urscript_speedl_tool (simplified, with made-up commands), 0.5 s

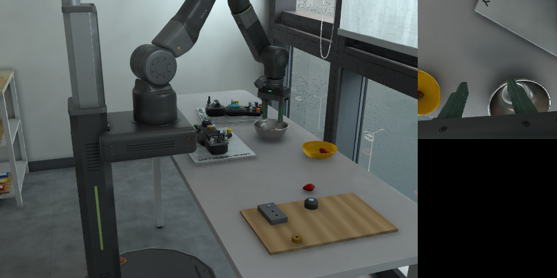R 234 517 1592, 0 100 0, -75 0 66, 58. Base. Camera 637, 0 35 94, 100 0 0

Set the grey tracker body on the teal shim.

speedl(in_tool([0.211, -0.195, 0.018, -0.01, 0.01, -0.61]), a=5)
rq_move(121)
set_base([0.000, 0.000, 0.000])
